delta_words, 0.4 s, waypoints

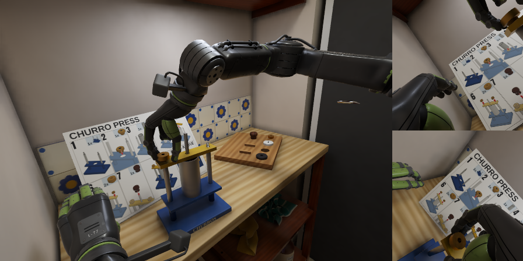R -89 189 393, -1 100 0, -88 -1 48, 39, tips 15 23 124, 24 73 126, 7 79 127, -10 41 66, -22 39 60. L -221 277 301, -44 64 63, 38 77 -52, 96, tips 15 12 123, 21 -106 124, 4 -106 125, -13 -107 122, -28 -104 102. Base. Camera 407, -3 32 95, 100 9 0

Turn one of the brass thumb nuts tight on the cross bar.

R left 7 down 1 away 30 tipright 1 close 6t500501499i500497500m499491498r500500500l500500500 L right 1 up 1 away 1 tipaway 0m500500500 B500500499
